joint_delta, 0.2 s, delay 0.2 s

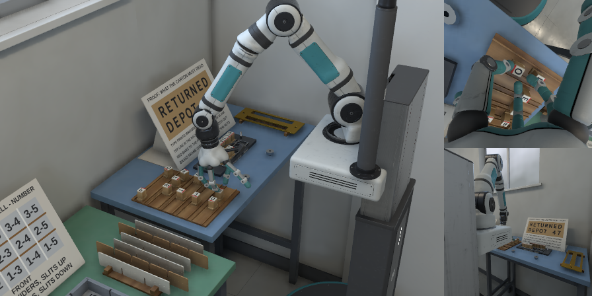R joints -26 31 119 7 41 -47, 417 199 67, -19 -1 -98, 38 92 -9, 34, tips 0 -25 147, 112 -36 129, 14 21 147, -14 20 146, -112 -36 129. Torso joints 754. Base. Camera -392 1678 1220, 41 -76 -51, -88 -47 -1

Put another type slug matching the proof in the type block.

R501506500504494496501t500500500i500500500m500500500r501500499l500500500 B500500500
